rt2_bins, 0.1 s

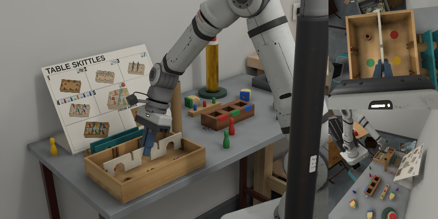R 440 281 65, -10 36 -93, 96 28 1, 6. Camera -613 614 641, 87 -33 -38, -37 -93 -5

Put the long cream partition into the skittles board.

0 128 128 126 128 128 128 255
